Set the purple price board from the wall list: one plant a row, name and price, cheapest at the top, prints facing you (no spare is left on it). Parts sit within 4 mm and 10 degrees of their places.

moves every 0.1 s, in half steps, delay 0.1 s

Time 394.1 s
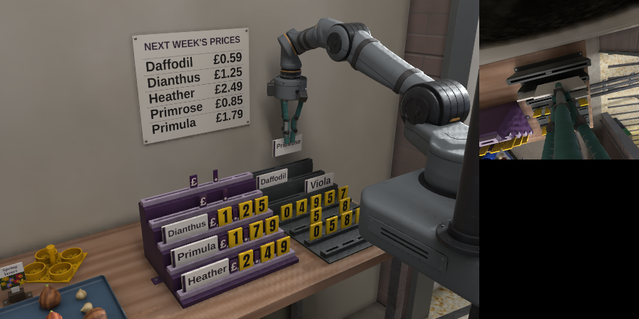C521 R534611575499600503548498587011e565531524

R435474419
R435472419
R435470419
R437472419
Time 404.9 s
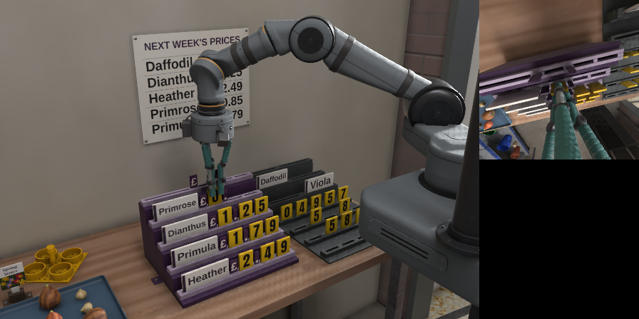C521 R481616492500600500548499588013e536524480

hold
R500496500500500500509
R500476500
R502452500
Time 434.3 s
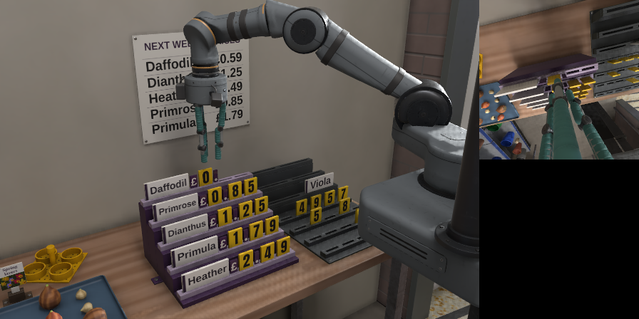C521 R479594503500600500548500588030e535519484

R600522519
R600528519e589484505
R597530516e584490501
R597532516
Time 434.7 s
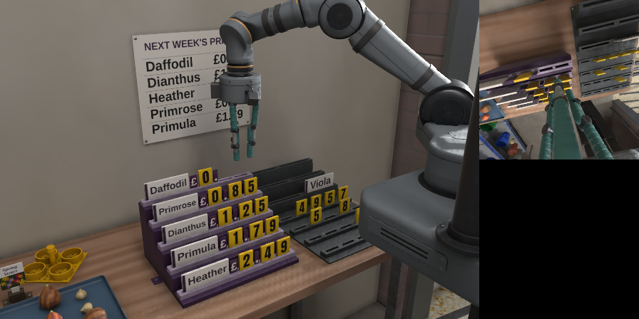C521 R503598507500600501548500588030e559513485

R592540518
R588550517
R583560515
R579566515
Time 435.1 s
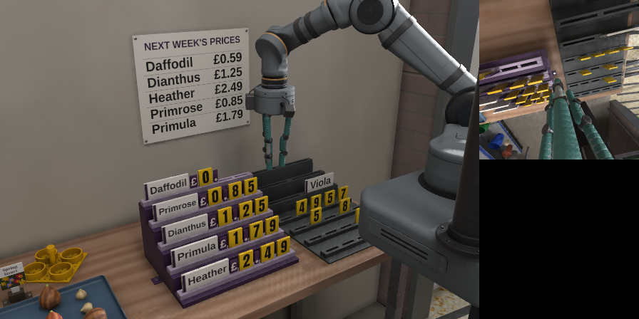C521 R521607511500600500548500588030e570511485

R577570514
R577570514
R575568514
R571568513
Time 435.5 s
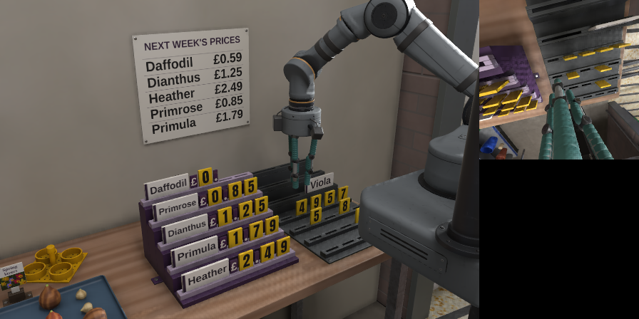C521 R541624514500600500548500588030e580515488

R549562510e521530507
R525550505e509530504
R510528502e499518506
R502508500e500500502
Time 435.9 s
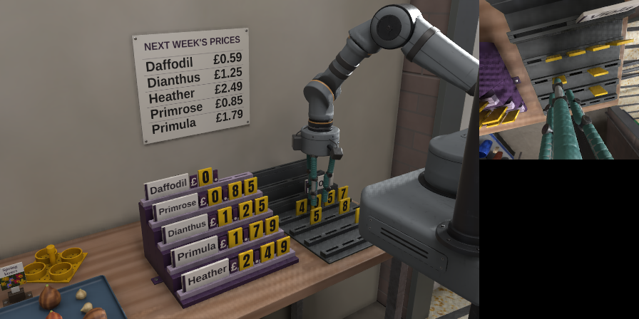C521 R550637516500600500547500588030e582521490

R500500500
hold
R500502500
R500520502
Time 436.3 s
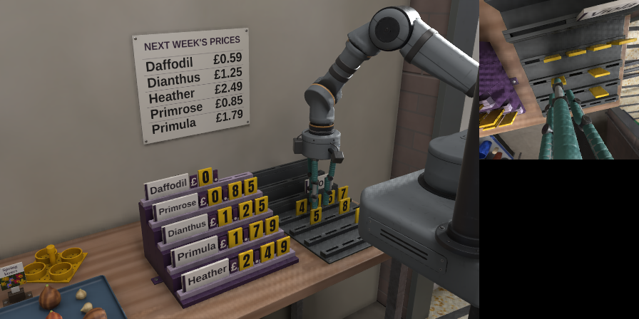C521 R550637516500600500548500588030e582521490

R500538502500500500492
R500538500
R500526500
R500512500
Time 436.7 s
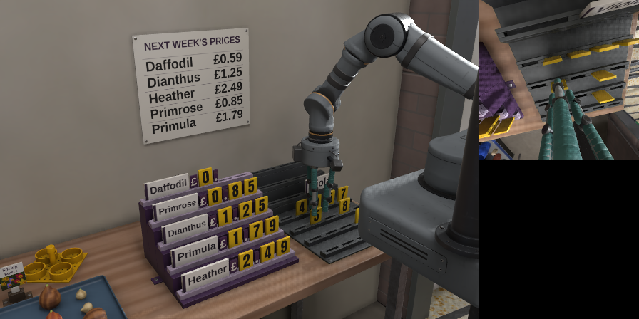C521 R550643516500600500548500588030e580525492

hold
hold
R500500500500500500472
hold
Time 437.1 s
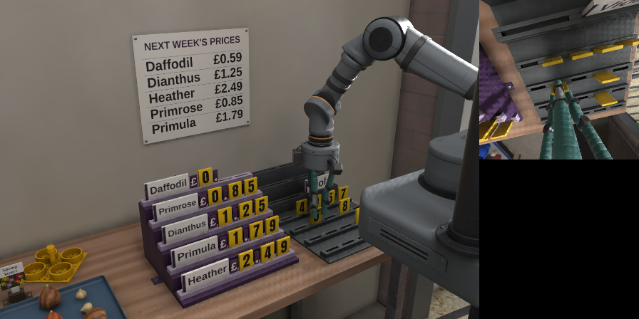C521 R550645516500600500548500588022e580526492

hold
hold
hold
hold
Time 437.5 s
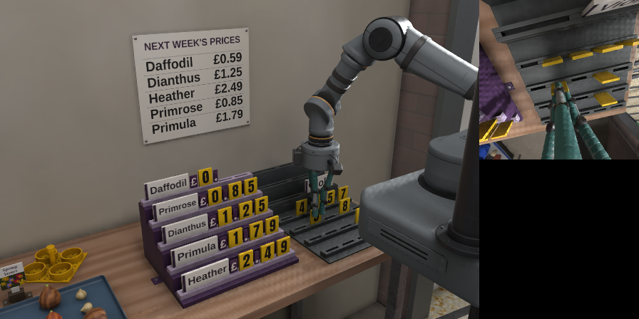C521 R550645516500600500547500588012e580526492

R500496500
R500474500
R496450499
R482430496
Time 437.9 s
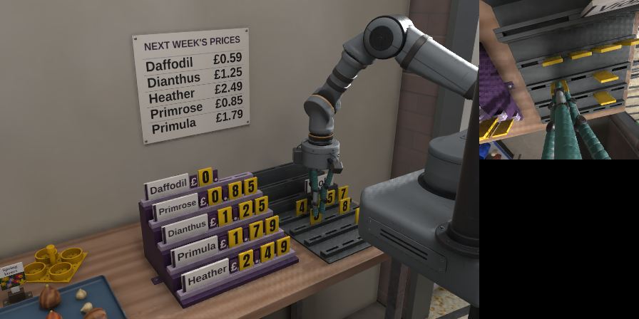C521 R550642516500600500548500588011e580524491

R466420495
R446420495
R432426494e478480487
R427428495
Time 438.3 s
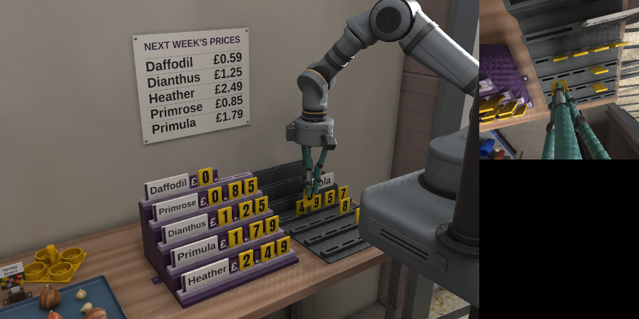C521 R543626515500600500548500588011e580515488

R426428492
R428430493
R426430494
R426432492
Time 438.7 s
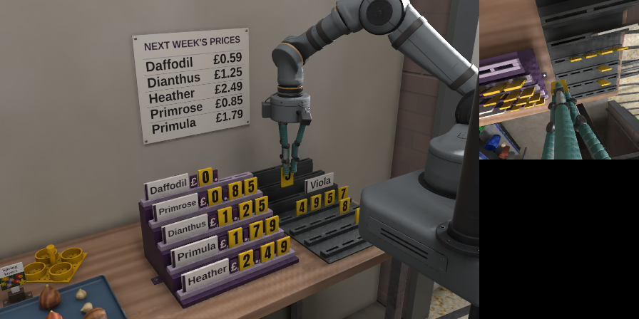C521 R525608514500600500548500588011e571511487

R422434492
R416448492
R408460493
R404468492
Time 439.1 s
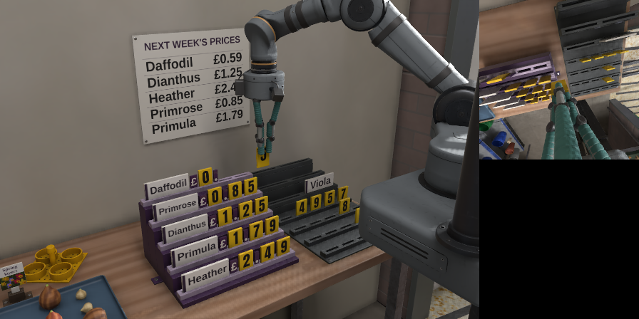C521 R510595512500600500548500588011e562510487

R406474492
R426492492
R450508495
R476510499
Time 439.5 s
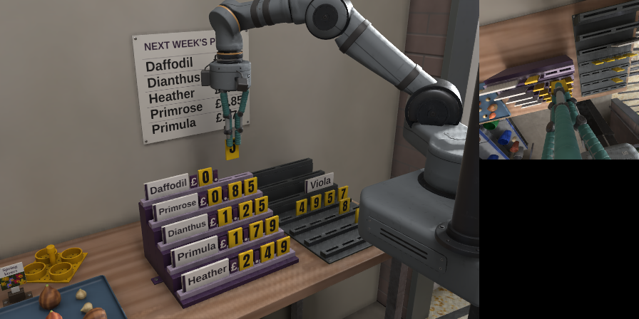C521 R491590510501600500548500588011e545514488

R494504501
hold
R500500500
R498508500
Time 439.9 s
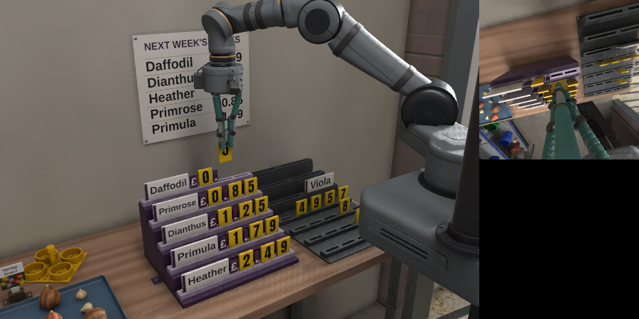C521 R488591510500600500548500588011e542516488

R498540500e502522502
R500568500e503538505
R500564500e501534504
R500544500e502520502
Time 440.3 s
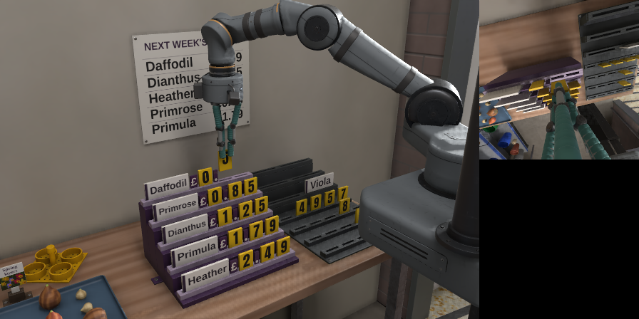C521 R487599510501600500548499588011e542520488

R500528500
R500520500500500502510
R500510500
hold
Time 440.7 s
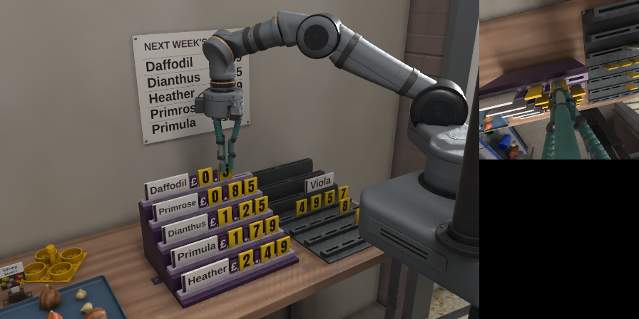C521 R487607510500600500548500588014e542524489

hold
R500496500500500500508
R500476500
R502452500
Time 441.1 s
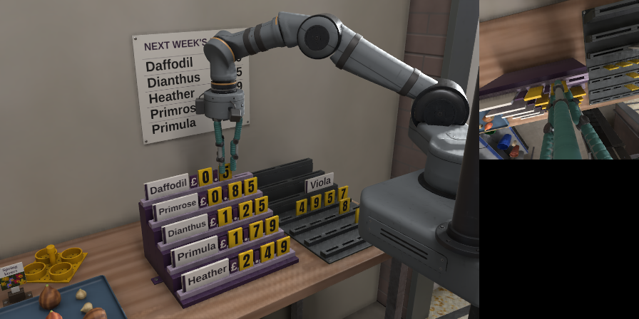C521 R487607510500600500548500588025e542524489

R509430504
R523428509
R551466521
R575514530
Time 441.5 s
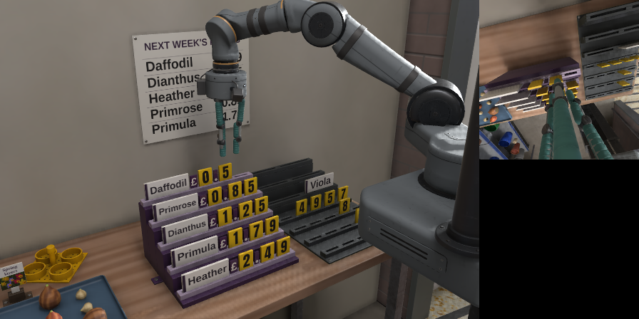C521 R490594511499600500548500588030e545517488

R585542534
R581550534
R577552531
R575552530e552510513
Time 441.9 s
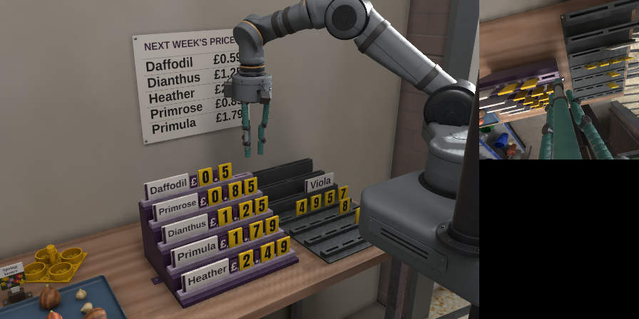C521 R509602519499600500548500588030e561515492

R577554531e548514514
R579554531e548516514
R577554531
R575554530
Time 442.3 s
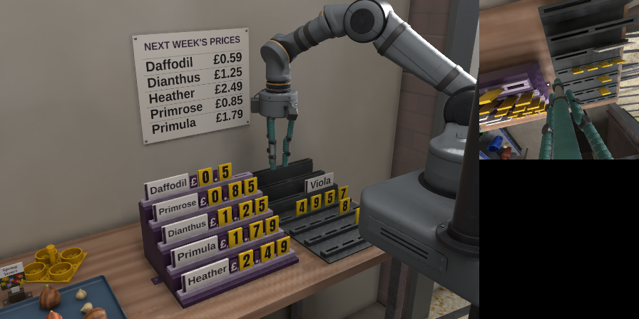C521 R526614526499600500548500588030e572518495

R575554530
R575554532
R577556531
R571554529
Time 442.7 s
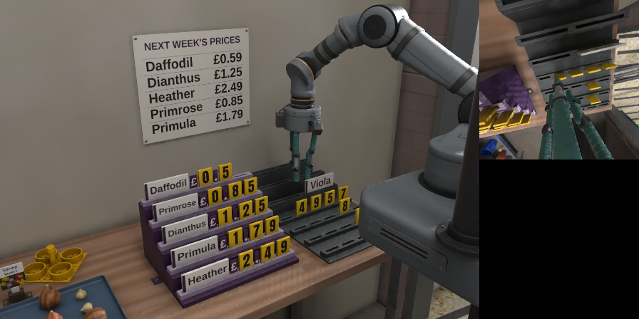C521 R543626533499600499548501588030e581522499

R553550521
R530544513502500498500
R511526506
hold
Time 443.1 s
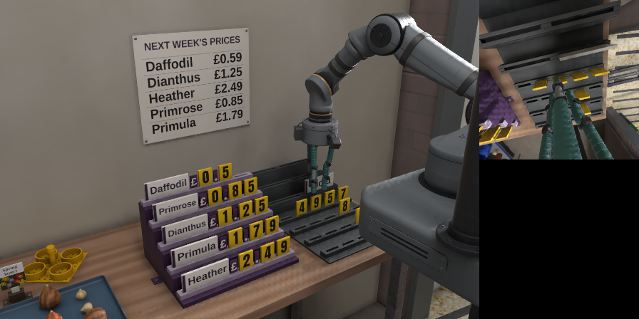C521 R553636536500600500548500588030e584526502

hold
hold
R502520500
R502540500500500500492
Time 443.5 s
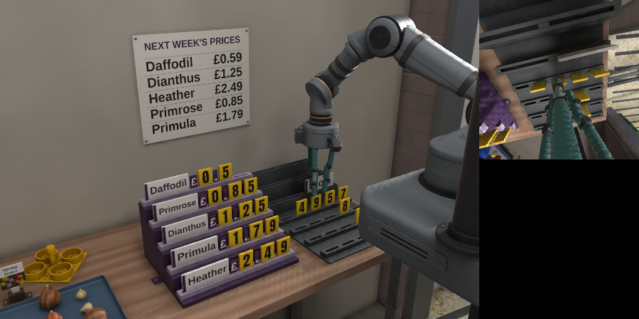C521 R553637537500600500548500588030e584527503

R500538500
R498524500
R500512500
hold
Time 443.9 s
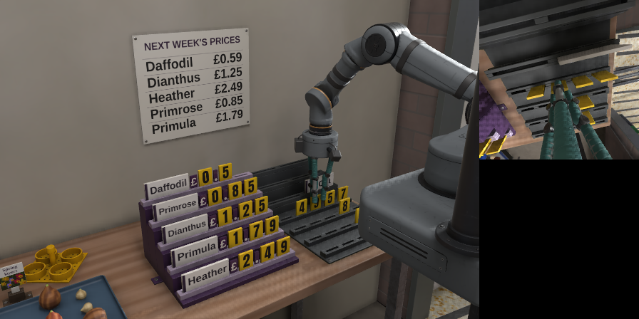C521 R553644537500600500548500588022e582531504

hold
R500500500500500500478
hold
hold
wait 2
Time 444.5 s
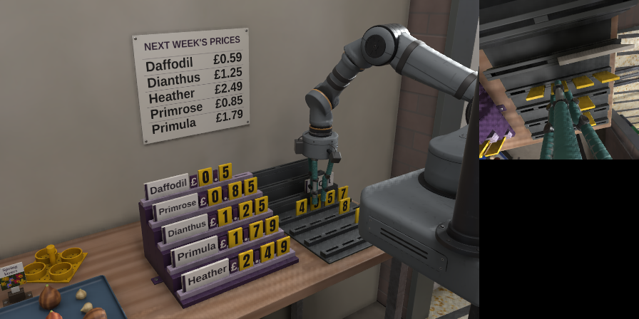C521 R553645537500600500548500588021e582531504

hold
hold
hold
R500494500
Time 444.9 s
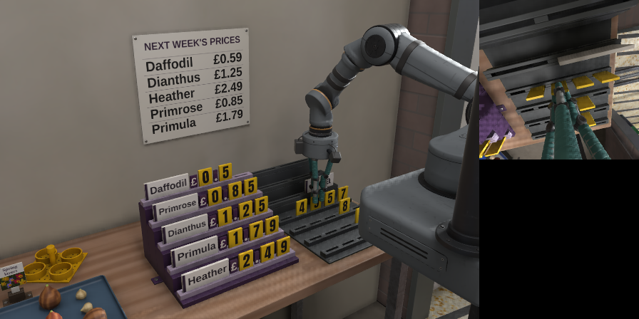C521 R553645537500600500548500588012e582531504

R500472500e510490492
R498446500
R491420496
R479406492
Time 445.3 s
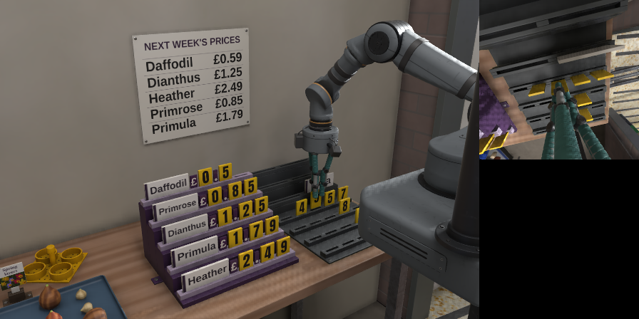C521 R553638537500600501548500588011e584528502

R453414482
R426430472
R413438469
R411440467
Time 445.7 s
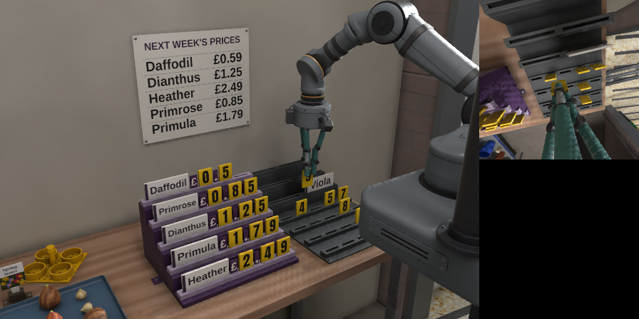C521 R544620533500600501548500588011e581518497

R413442467
R413440469
R413440469e450500487
R413442467e443498488
